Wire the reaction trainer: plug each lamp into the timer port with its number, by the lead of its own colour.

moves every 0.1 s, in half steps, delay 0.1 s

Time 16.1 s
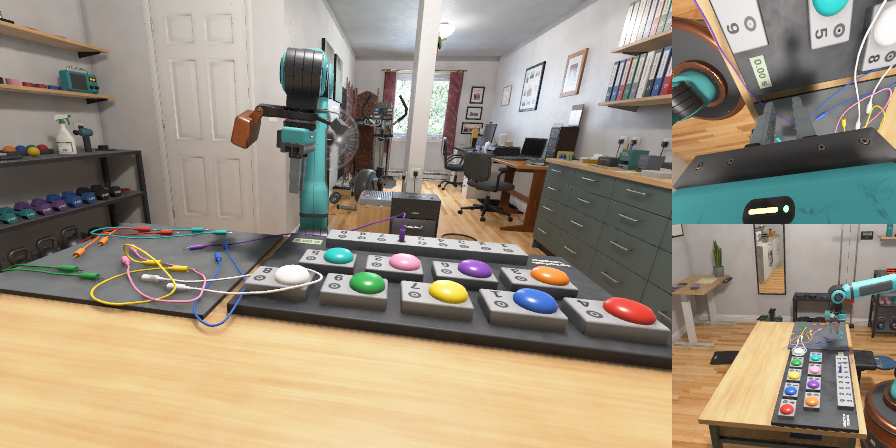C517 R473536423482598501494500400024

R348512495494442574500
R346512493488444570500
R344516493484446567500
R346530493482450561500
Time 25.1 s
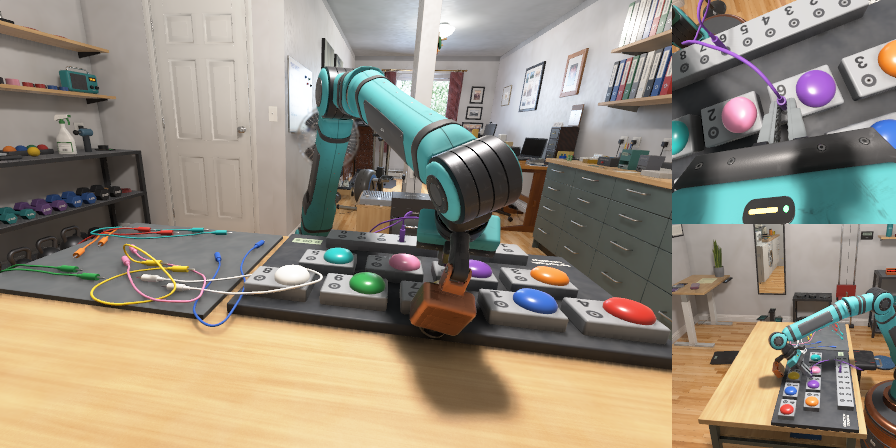C517 R552557383520572566596500471010

R498520502
R498522502
R498524502
hold
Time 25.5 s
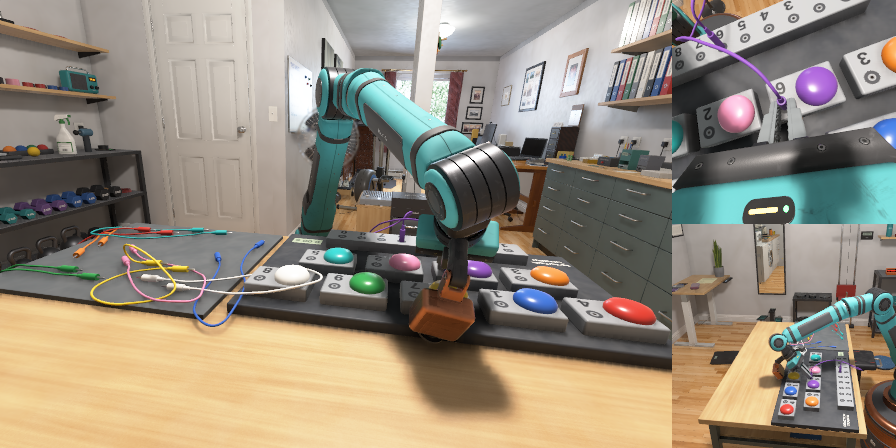C517 R552559383521572567596500471010

hold
hold
R498514504
hold
R498512504
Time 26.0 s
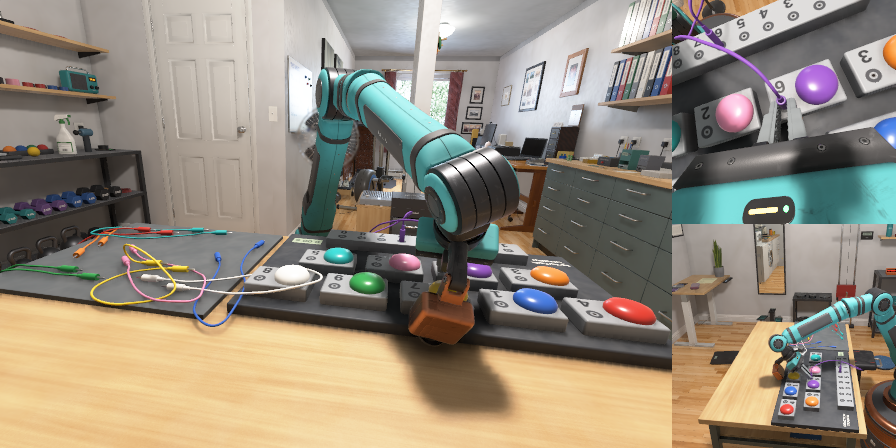C517 R551560382521572567596500471010

R498506502
R498500502496500502510
R498498502496500502506
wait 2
R496492504
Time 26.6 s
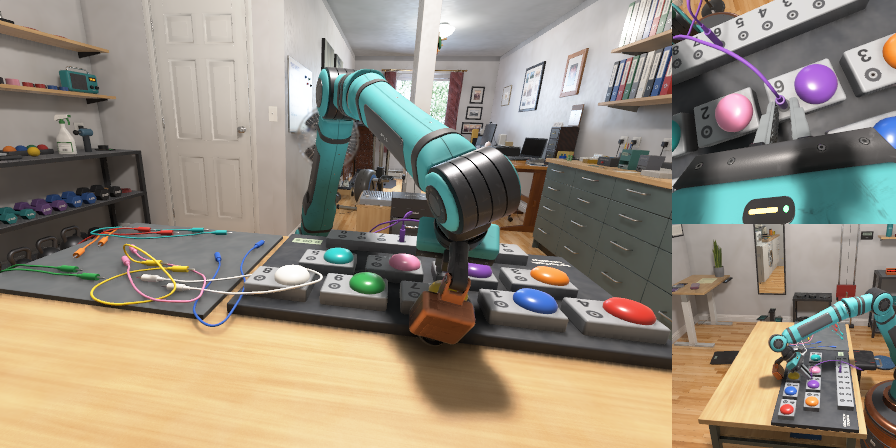C517 R552560382520572566596500471017

R498472508
R500448514
R502442516
R502454514
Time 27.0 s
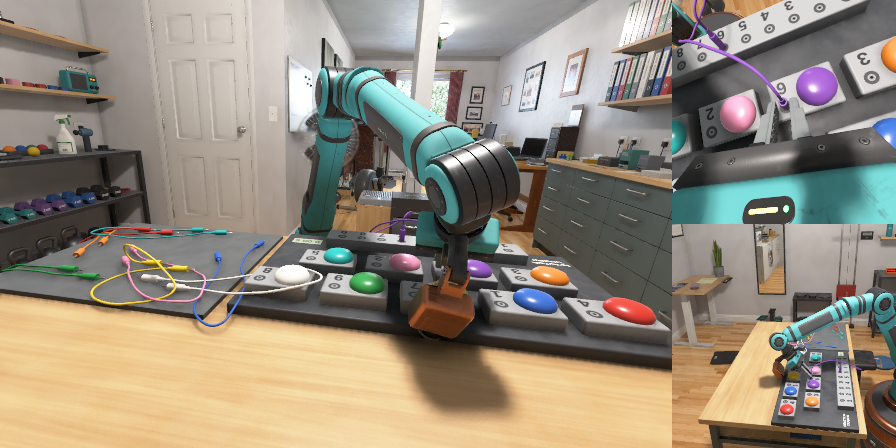C517 R551555383520573565596500471016

R502476508
hold
hold
R500498504500500500483
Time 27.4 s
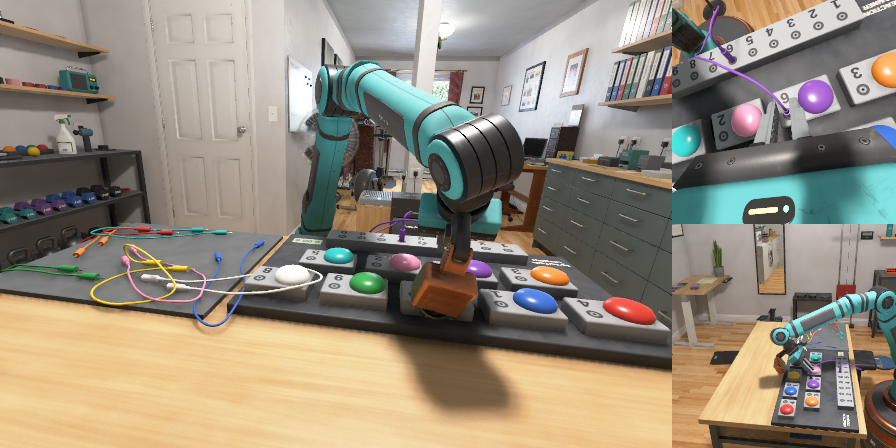C517 R552551384520573565596500471016

hold
hold
R498496502
R498498502
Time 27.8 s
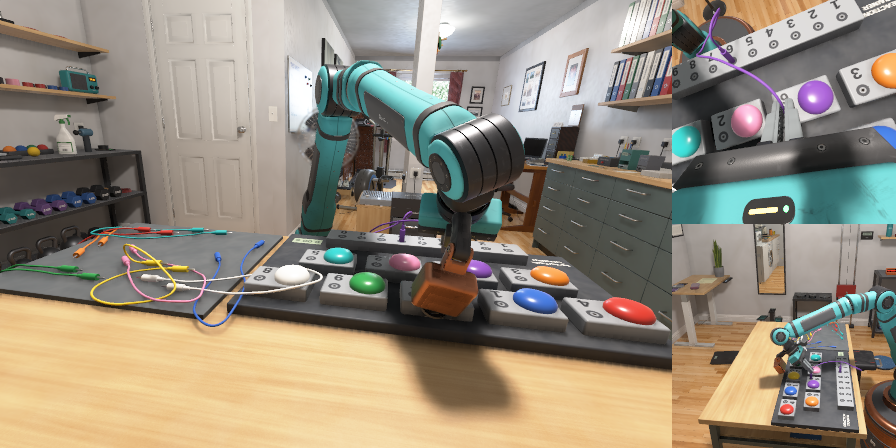C517 R552551385520573565596500471004

R498502502
R498508502
R498518504
R500526504
R500532504
R500536504
R500532506
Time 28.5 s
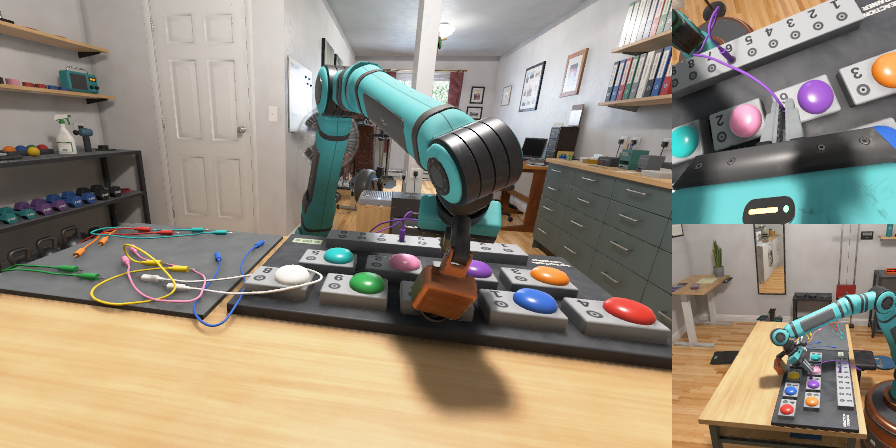C517 R552553384521572566596500471006

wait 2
R498510504
R498498502
R498494502
hold
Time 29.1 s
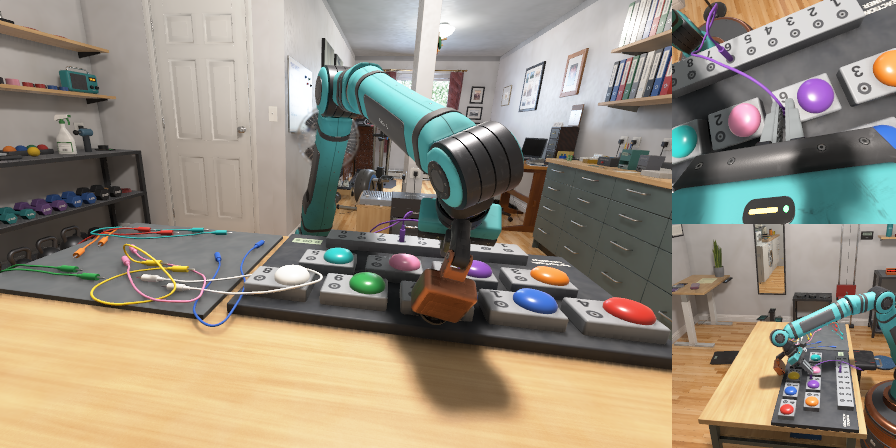C517 R552553384520572566596500471006

hold
hold
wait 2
R496492502
hold
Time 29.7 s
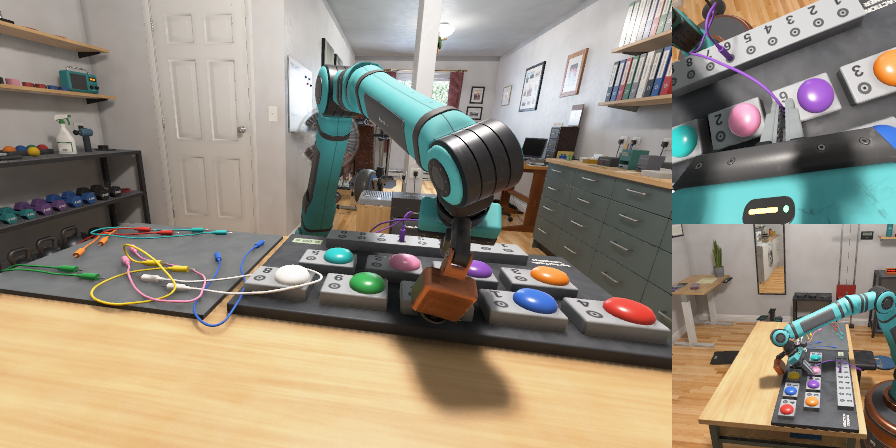C517 R552553384520573565596500471006

hold
R498492502500500500518
hold
R496484494
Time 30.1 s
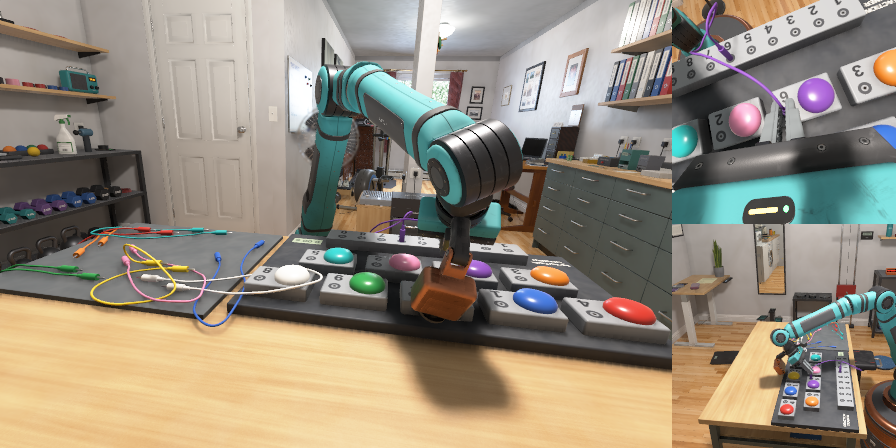C517 R552552384520573565596500471024

R494476484498500500500
R491448476488500502500
R487420476476498507500
R474396493456490511500
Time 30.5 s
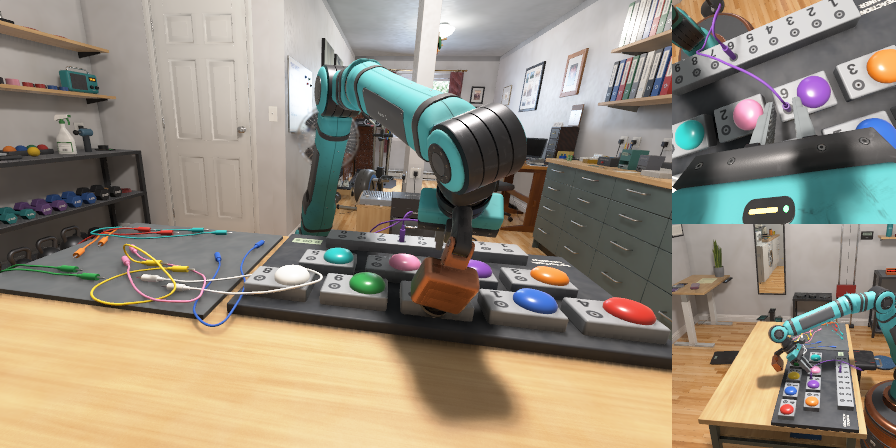C517 R551546381519577561596500471024

R452394515442482514500
R413420545444468512500
R380452568456456507500
R358486578466446505500
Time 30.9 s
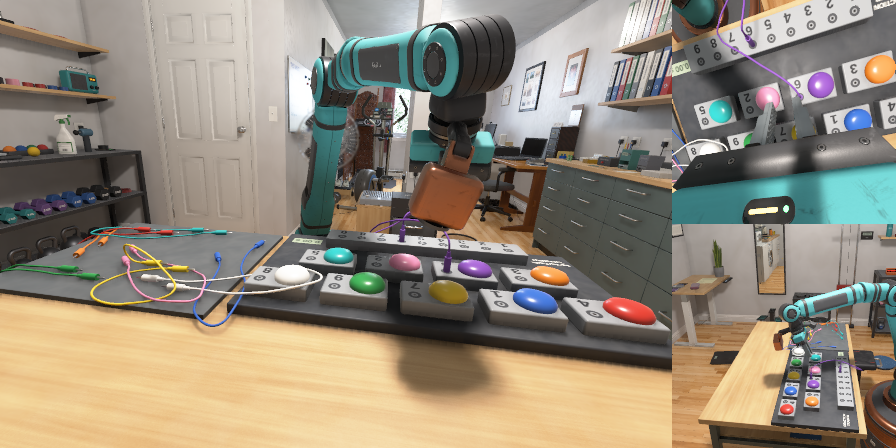C517 R539531386506593537599499486024

R352502581470440501500
R354508583468434499500
R356510580468430495500
R360510578466428491500
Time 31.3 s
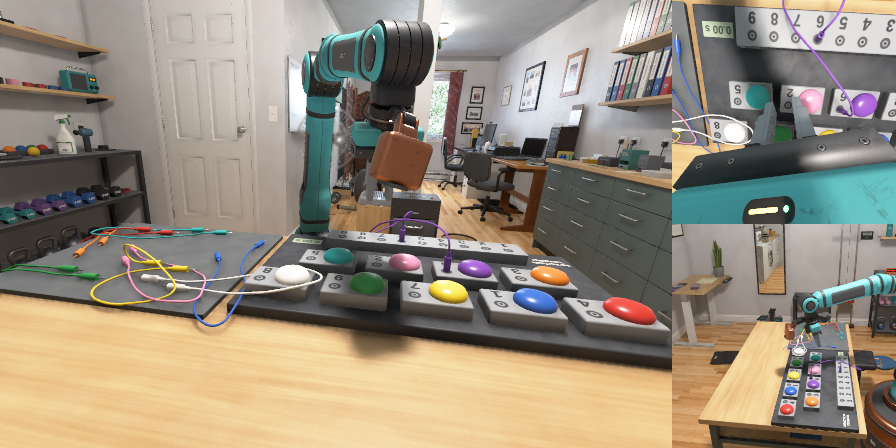C517 R514532399496598520597499523024

R362510576468428487500
R366508576468426485500
R368508576469426481500
R370508574473428479500
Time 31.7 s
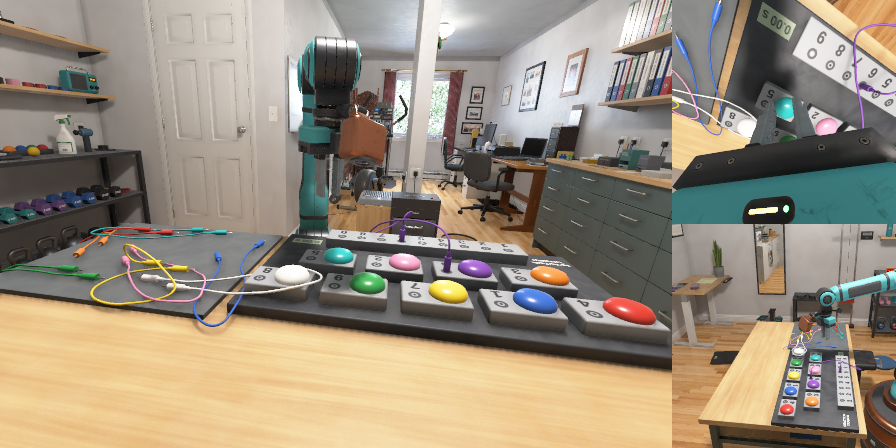C517 R492534411501600501579499562024

R372508572477430477500
R376510570479432477500
R378508568481432475500
R378508570485434474500
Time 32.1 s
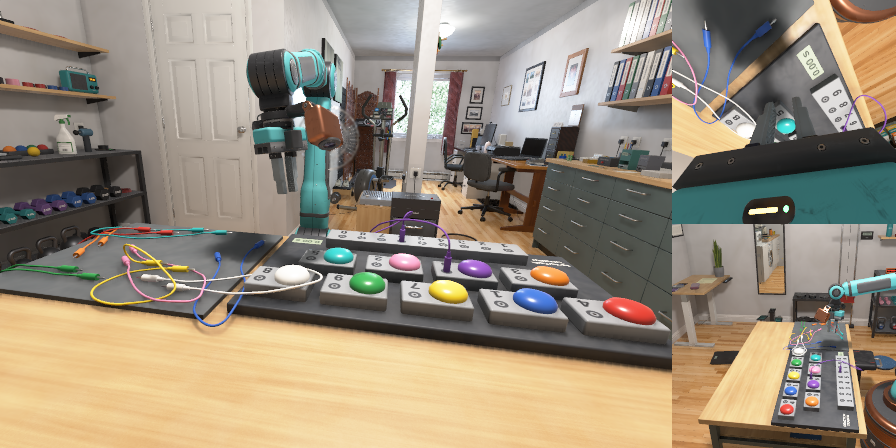C517 R470536423518598491548500588024

R378508570489436472500
R374510572493440472500
R366514576497440472500
R368524576499446466500
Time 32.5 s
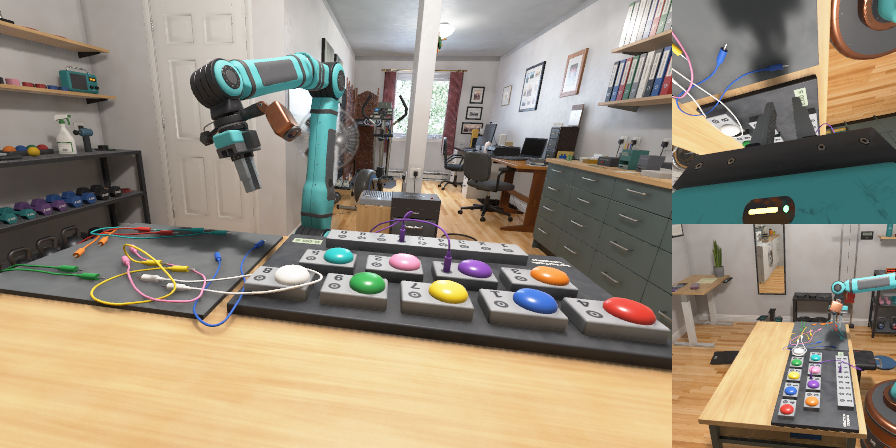C517 R449538435536593495513501599024

R376540570503452454500
R400554557504462442500
R425564542508472438500
R453562527508482448500
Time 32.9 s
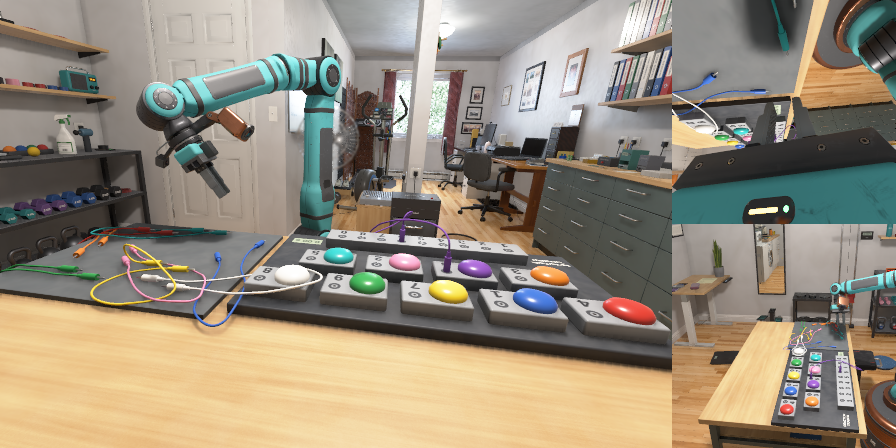C517 R431546445562578506489501599024

R475552517507490464500
R490536508
R498518504
hold
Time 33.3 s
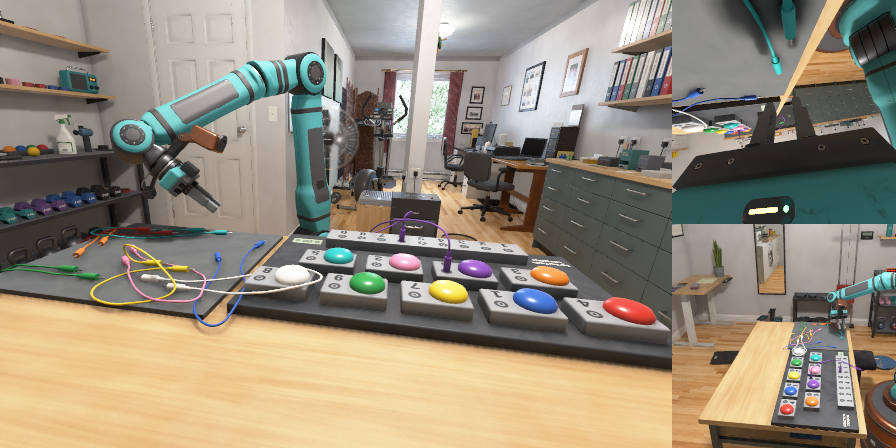C517 R427554448573567511485500599024

hold
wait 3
R502500500
R504502500
hold
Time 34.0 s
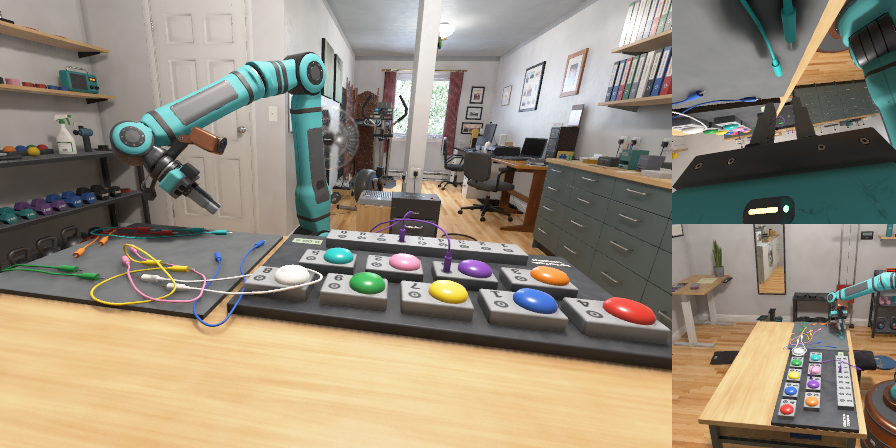C517 R427554447573567511485500599024

R504500500
hold
hold
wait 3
R504512502
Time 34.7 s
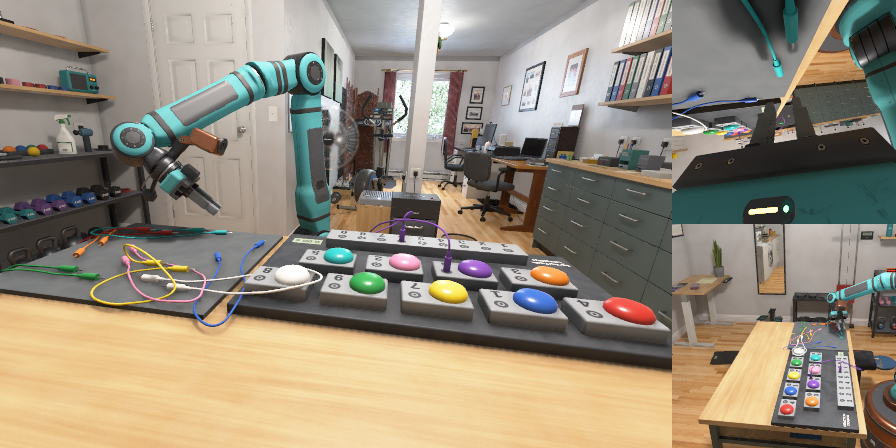C517 R428554447573567511485500599024

R506530504500502500500
R508554504500504498500
R506566504500506498500
R504562502
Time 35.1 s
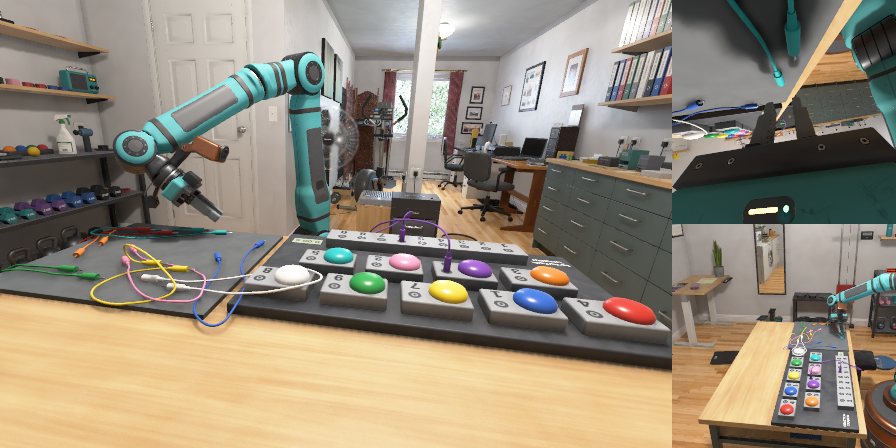C517 R428562447574566510486500599024

R502548502
R502526502
R502510502500500502500
hold
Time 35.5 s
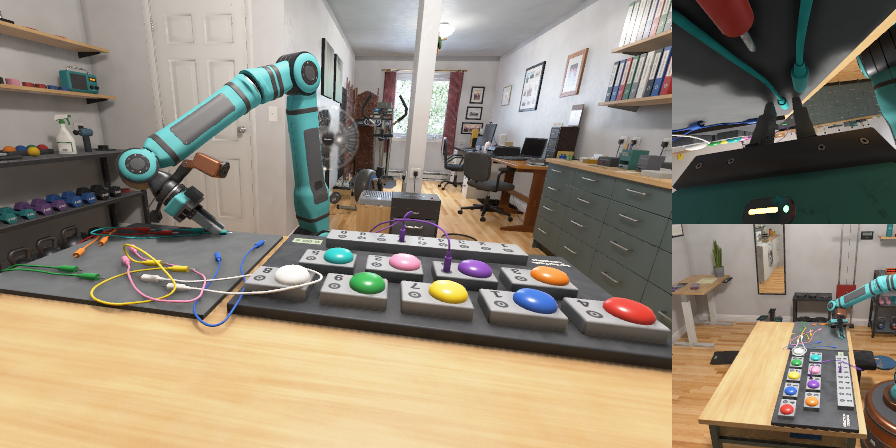C517 R428568448574566509487500599024

hold
R502498500
R502498500500500500476
hold
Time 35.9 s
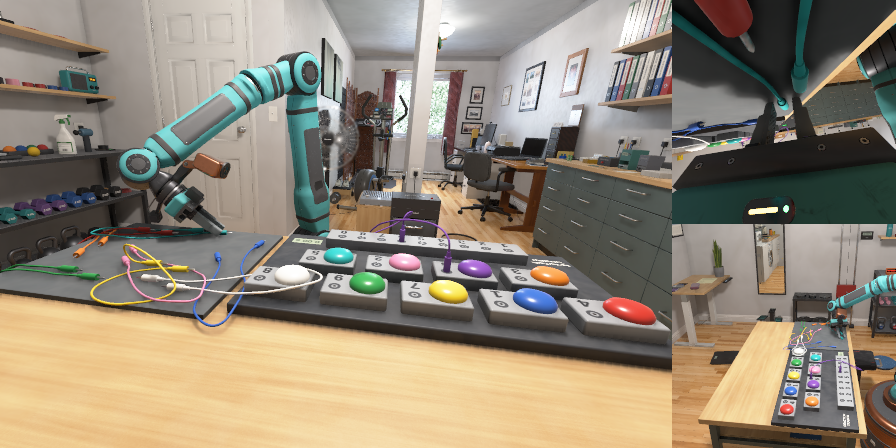C517 R429568447574567510487500599012

hold
hold
hold
hold
R506488498
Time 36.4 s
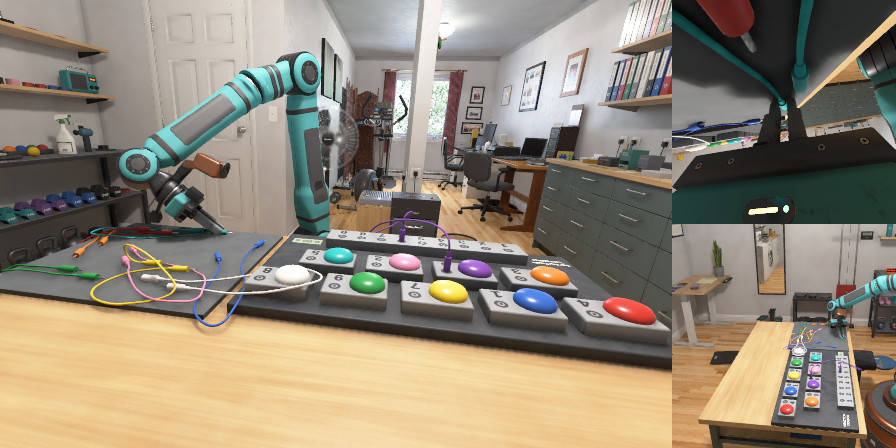C517 R429568447574567510487500599010

R512478492500504502500
R523462479498518510500
R535454467499536520500
R549452454501558534500
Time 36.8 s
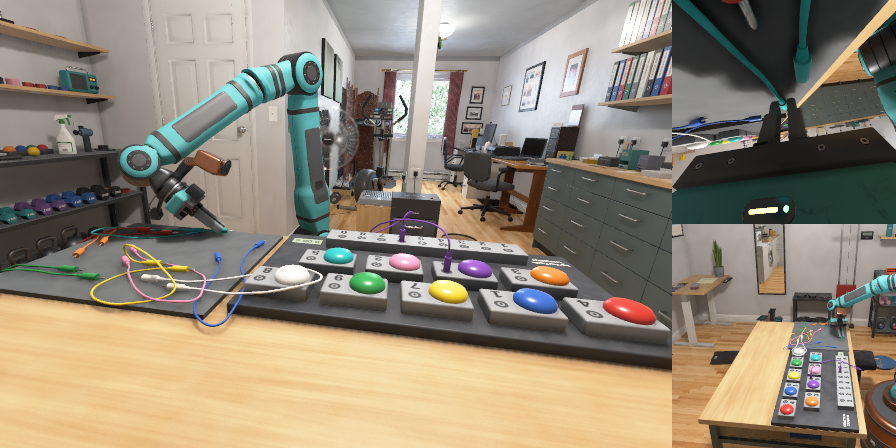C517 R431565445573569506492499600010

R556456448505574542500
R560464444509584548500
R558470444514590550500
R552476448519588545500
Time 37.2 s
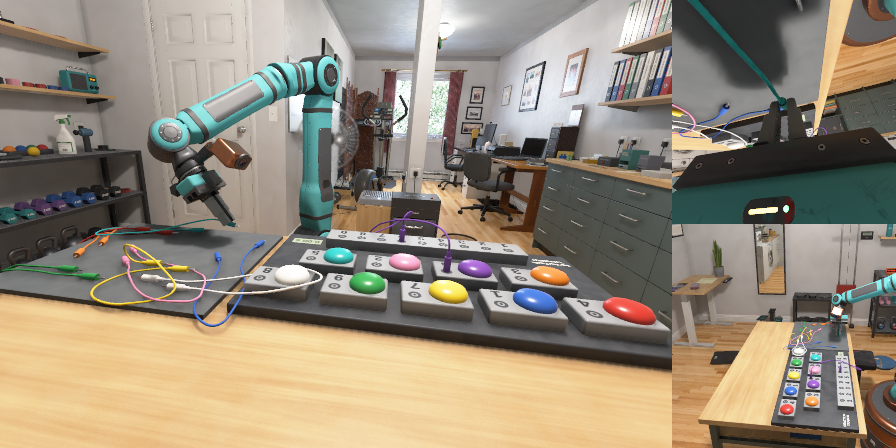C517 R440558437551584484533497594010

R547480453523584541500
R543482457527580535500
R541484459529578533500
R543484461533580529500
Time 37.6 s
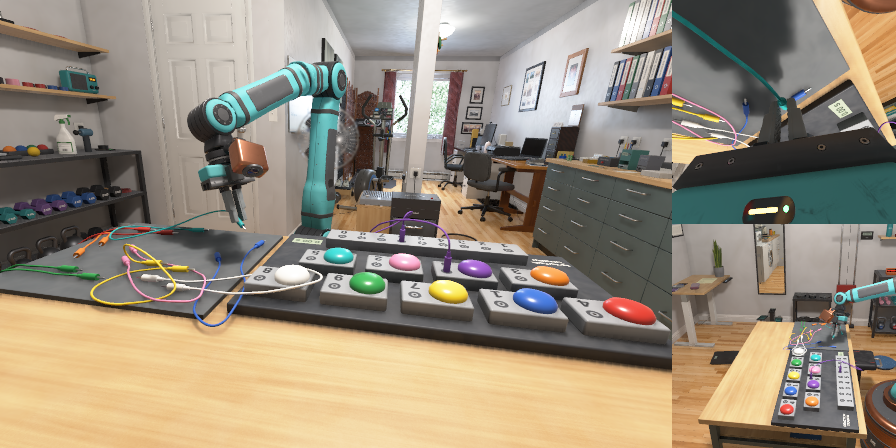C517 R447555429520596481575498567010

R543484461539582525500
R545484459545586519500
R547484457548590513500
R549484454552592506500
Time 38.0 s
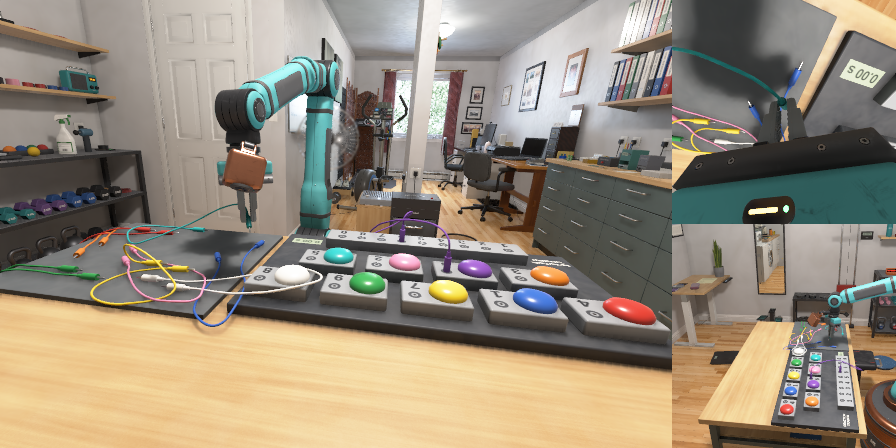C517 R455553422501600499597499524010

R551482454554594498500
R551482454554594490500
R555480452551594482500
R556480448549594476500
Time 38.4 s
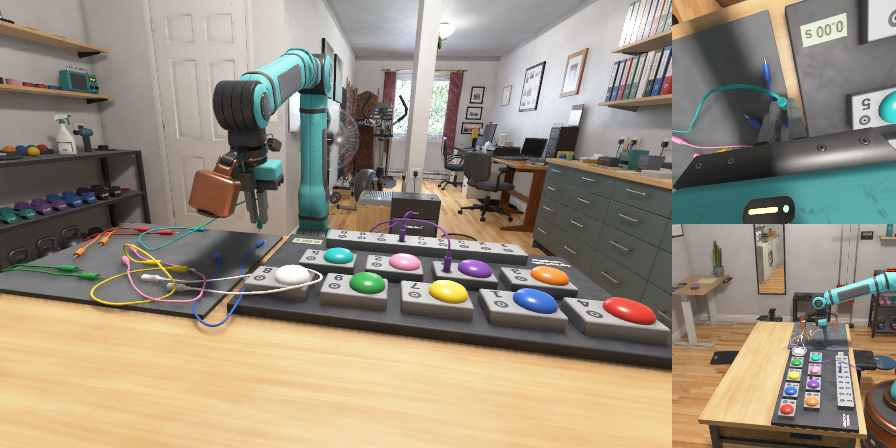C517 R463550414510596527595499469010

R562480442545592471500
R566484438541588467500
R566490438531576467500
R560496442521562471500
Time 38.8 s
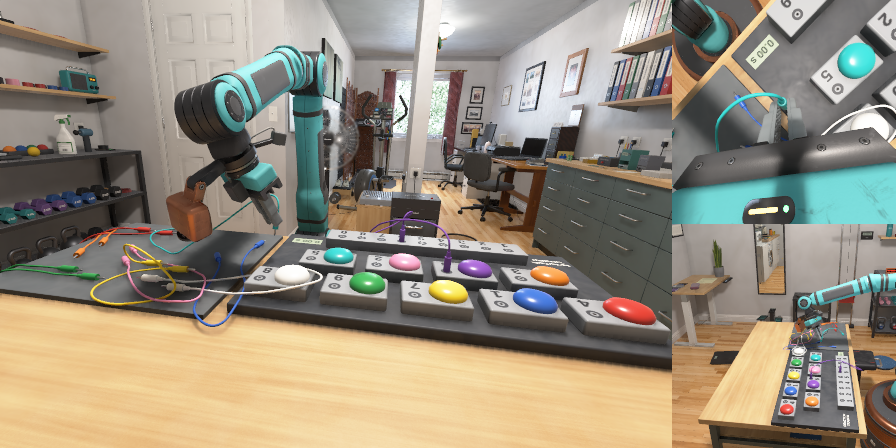C517 R474548404543582537566500425010

R547506457511538482500
R531514473
R516512488500506496500
hold
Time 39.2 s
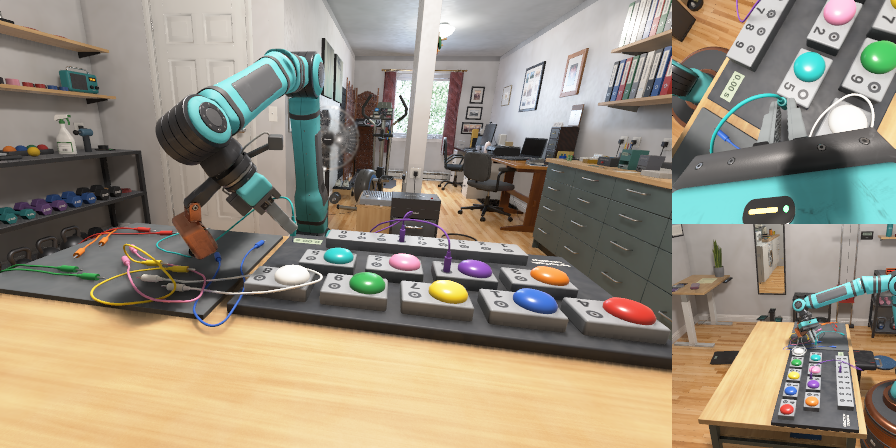C517 R481549396558575533548501412010

hold
hold
hold
hold
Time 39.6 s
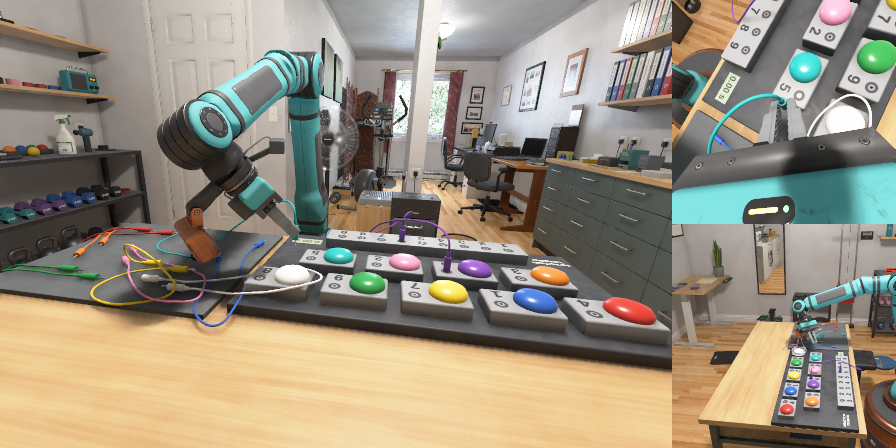C517 R482550396559574532548500412010

R498498504
hold
hold
hold
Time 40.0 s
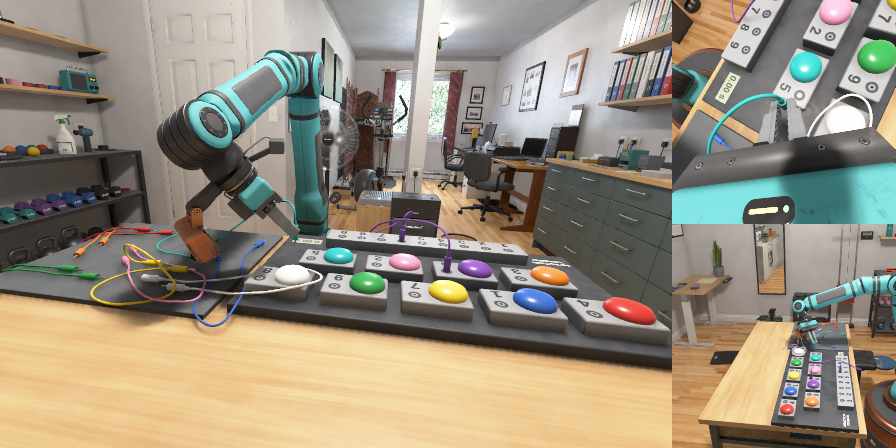C517 R481550396559574532548500412010

hold
hold
R500496502502502500500
hold
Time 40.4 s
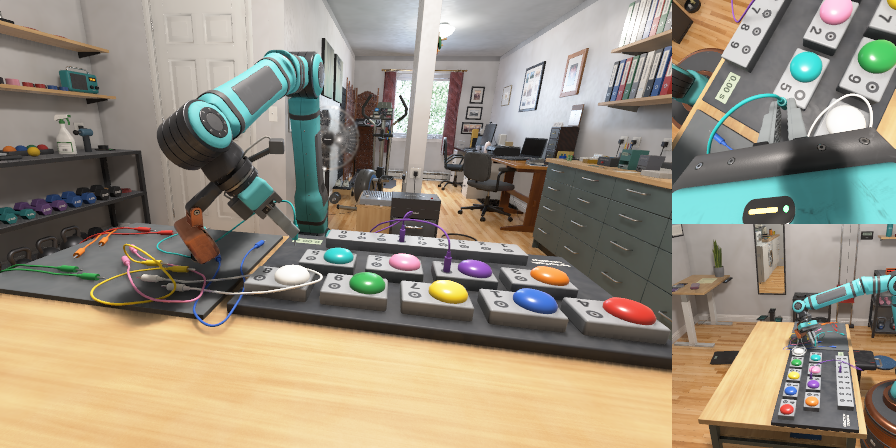C517 R481550396559574532548500412010

hold
hold
R512500498
R524504493
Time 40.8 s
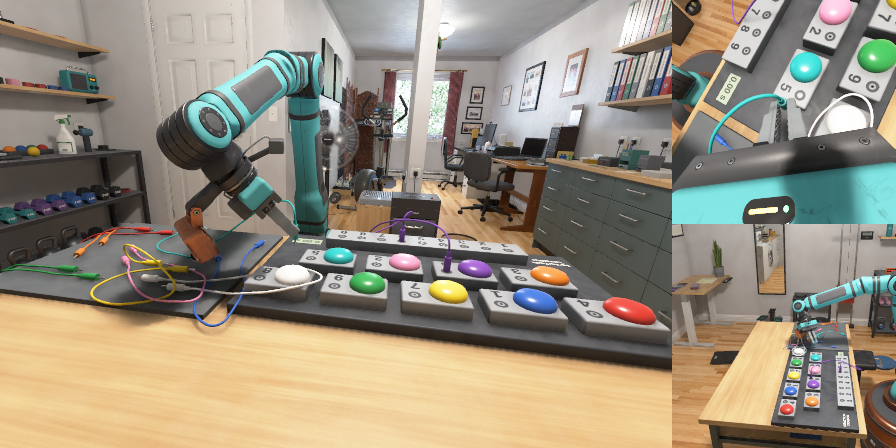C517 R482550396559574532547500412010

R538506487
R542508485
R534512487500500498500
R522514493
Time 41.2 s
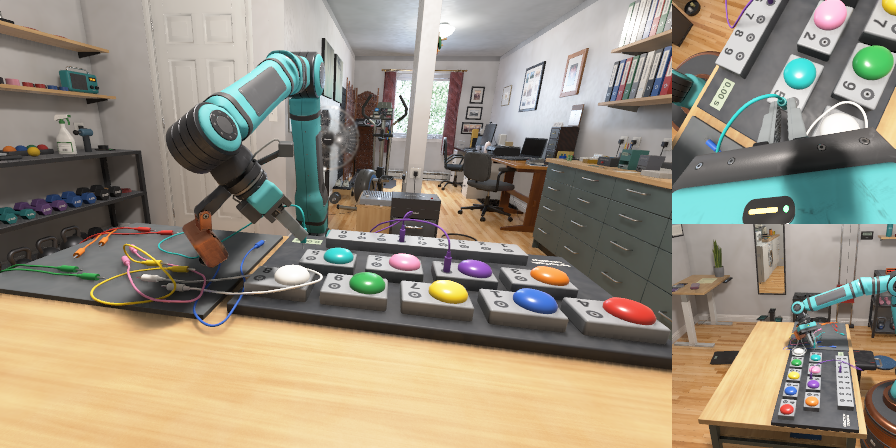C517 R487551394559574532547501412010

R510516498
R502514502
R500512502
R498512502
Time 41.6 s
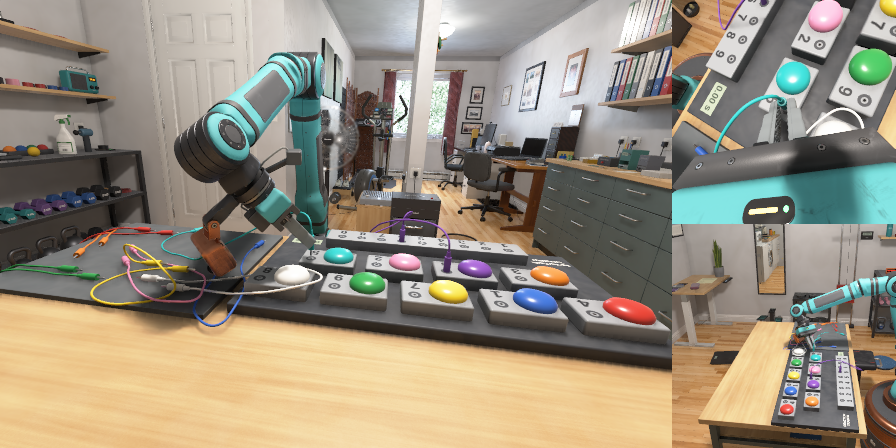C517 R489554393560574532547500412010

hold
hold
R500500502
hold
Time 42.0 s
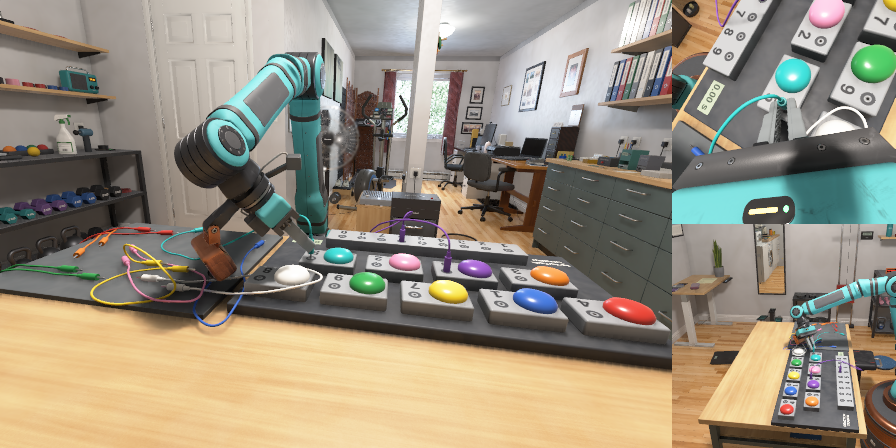C517 R489555393560573532547500412010

hold
R500506502
R500512504
R500518504
R500522504
